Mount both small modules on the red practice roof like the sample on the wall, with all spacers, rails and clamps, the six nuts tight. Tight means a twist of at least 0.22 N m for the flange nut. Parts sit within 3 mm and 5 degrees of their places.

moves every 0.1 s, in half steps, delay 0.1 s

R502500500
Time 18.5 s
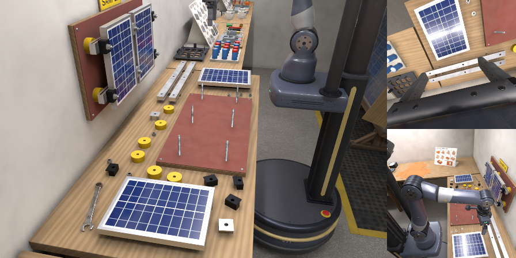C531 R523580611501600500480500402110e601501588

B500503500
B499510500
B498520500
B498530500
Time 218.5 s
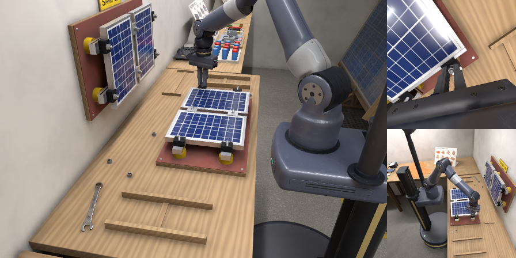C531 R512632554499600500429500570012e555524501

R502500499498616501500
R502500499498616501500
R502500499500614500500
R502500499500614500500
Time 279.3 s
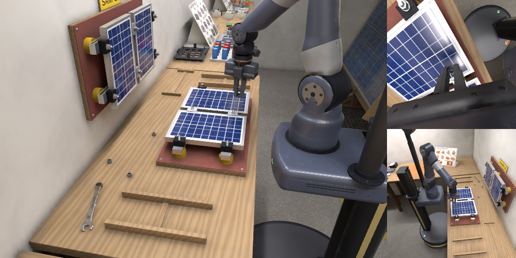C531 R543624507500600501596500473012e581501466

R478490440498416501500
R482492449498430501500
R487494466500452500500
R492496479500470500500
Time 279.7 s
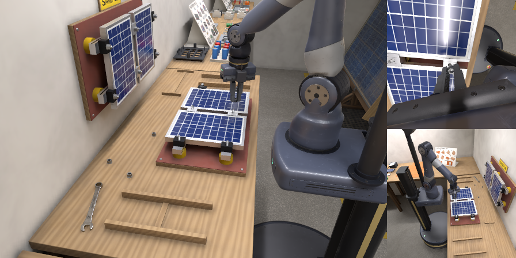C531 R539622496500600501597500525012e583500461

R497498490498486501500
hold
R501500502500500500500
hold
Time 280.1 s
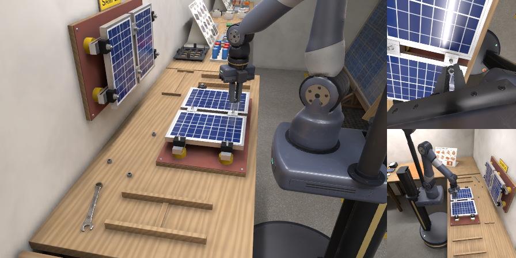C531 R539622495500600500595500532012e584500461

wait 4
R501500502
hold
hold
hold
R501510502
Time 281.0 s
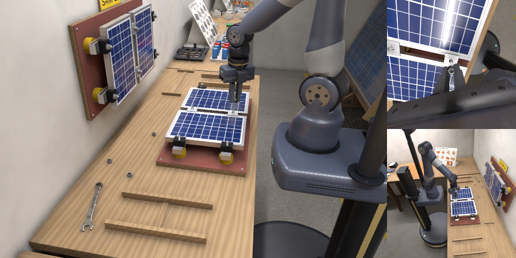C531 R539622495500600500595500532012e583500461

R501522502
R501528502
R500530500
R500526500
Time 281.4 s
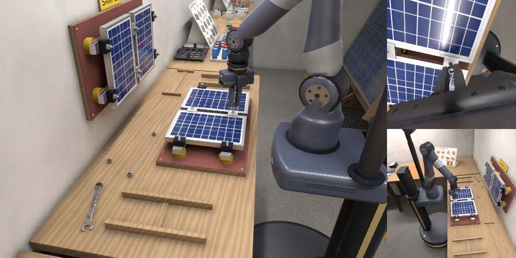C531 R539628495500600500595500532012e579501464

R500520500
R501516502
R501514502
hold
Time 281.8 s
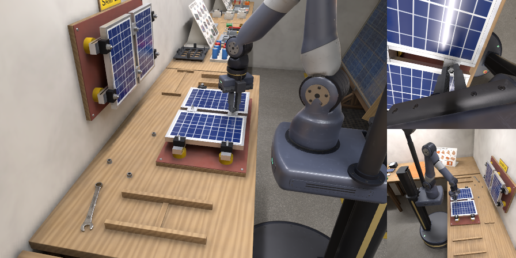C531 R538632495500600500595500532012e576502467

hold
R502504501500546500500
R502504501500594500500
R502504501500612500500
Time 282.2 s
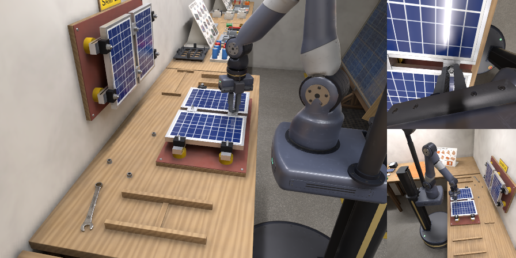C531 R538632495500600500600500498012e575502467

R502504501500614500500
R502504501500612500500
R502504501500612500500
R502504501500614500500
